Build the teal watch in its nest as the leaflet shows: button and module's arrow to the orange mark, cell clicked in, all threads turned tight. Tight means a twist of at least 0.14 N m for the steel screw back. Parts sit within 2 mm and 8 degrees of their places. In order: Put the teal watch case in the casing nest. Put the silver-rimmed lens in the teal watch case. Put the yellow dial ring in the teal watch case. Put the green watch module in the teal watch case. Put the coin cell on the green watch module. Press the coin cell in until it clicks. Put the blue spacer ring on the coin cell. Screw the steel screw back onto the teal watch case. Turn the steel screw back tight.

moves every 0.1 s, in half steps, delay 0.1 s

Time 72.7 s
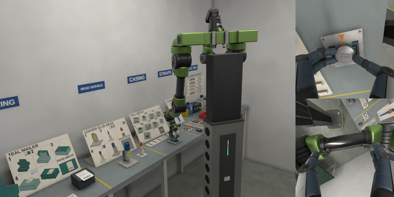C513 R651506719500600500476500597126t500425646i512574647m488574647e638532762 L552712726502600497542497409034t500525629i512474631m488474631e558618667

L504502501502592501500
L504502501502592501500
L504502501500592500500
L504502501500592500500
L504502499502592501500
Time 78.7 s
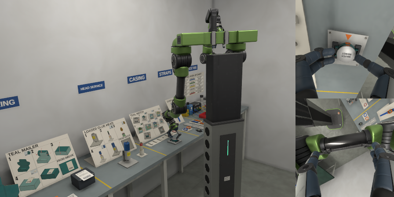C513 R651506720500600500476500597126t500425646i512574647m488574647e638532762 L552711727501600499581499441044t500531630i512470631m488470631e558619662

L501498496500378500500
L502498494500380500500
L502498494500382500500
L502498494502388501500
L501500496502400501500
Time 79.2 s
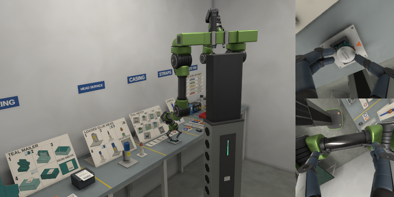C513 R651506720500600500476500597126t500425646i512574647m488574647e638532762 L552711726502600499597499526044t500531630i512470631m488470631e561620648

L501504496502416501500
L501506498502438501500
L501506498502456501500
hold
L501502498
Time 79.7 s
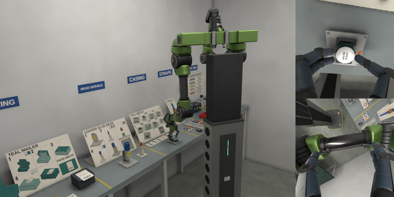C513 R651506720500600500476500597126t500425646i512574647m488574647e638532762 L552712726502600501566498575044t500531630i512470631m488470631e565620638

hold
hold
hold
Lt500496500i500505500m500504500
Lt500495500m500505500
Lt500495500i500505500m500505500
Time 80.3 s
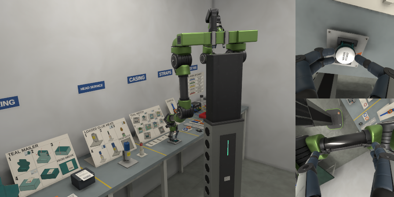C513 R651506720500600500476500597126t500425646i512574647m488574647e638532762 L552712726501600501563498578043t500530630i512471631m488471631e565620637

Lt500501500i500505500m500505500
Lt500499499i500501499m500501499
L501500498500498500500t500496498i500503498m500503498
Lt500494498
Lt500494498i500503499m500503499
